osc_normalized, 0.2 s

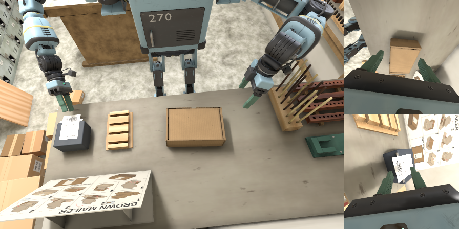R 381 -486 106, 83 26 -50, 52 1 86, 44. L 453 239 215, 12 -28 -95, 98 -13 16, 90. Base. Camera 838 -39 840, -47 0 -89, 8 100 -4

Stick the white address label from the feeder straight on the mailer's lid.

[0.093, 0.032, -0.074, 0.000, 0.000, 0.000, 0.19, 0.000, 0.000, 0.000, 0.000, 0.000, 0.000, -0.63, 0.000, 0.000, 0.000]
